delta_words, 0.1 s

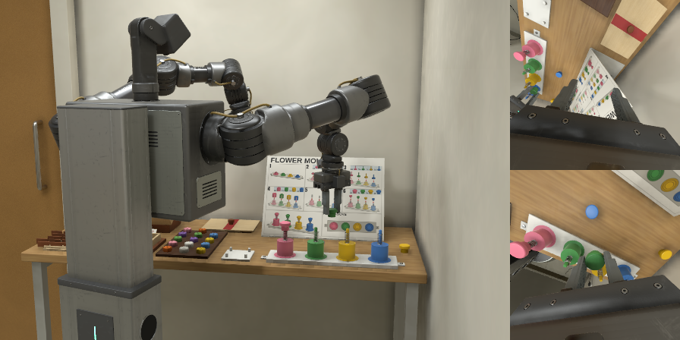R 236 428 1739, 0 100 1, 86 -1 51, 32. L -13 273 1975, 25 97 1, -5 1 100, 63. Base. Camera 574, 0 17 99, 100 1 0

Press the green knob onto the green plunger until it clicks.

R left 34 up 6 near 33 tipnear 1 close 12 L right 0 B500500500
